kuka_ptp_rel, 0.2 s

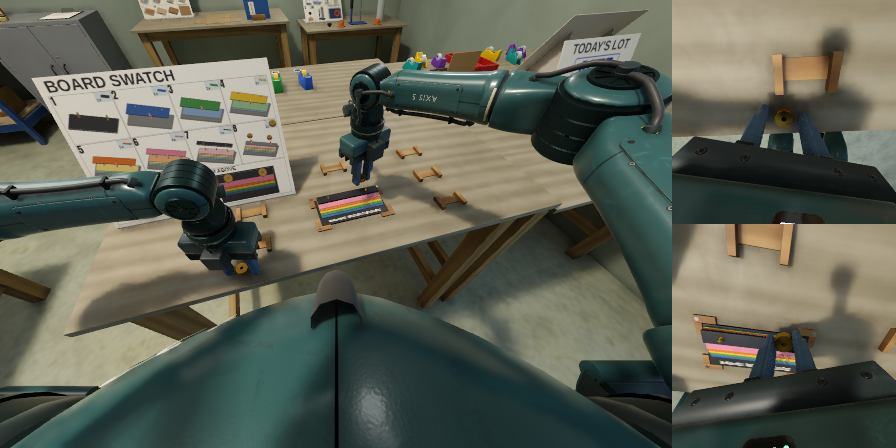R joints 95 14 -103 68 -81 82 -166, 552 -63 47, 0 0 -100, 62 -79 0, 24. L joints 79 57 -89 135 80 -88 79, 313 188 14, -1 0 -100, 2 -100 0, 42. Torso joints 377. Base. Head 0 52. Camera 105 0 419, 62 0 -78, 0 -100 0

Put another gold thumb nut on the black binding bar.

R: GRIP(14.8)
L: PTP_REL {A1 -0.18, A2 0.02, A3 -0.14, A4 0.00, A5 -0.28, A6 0.14, A7 0.01}
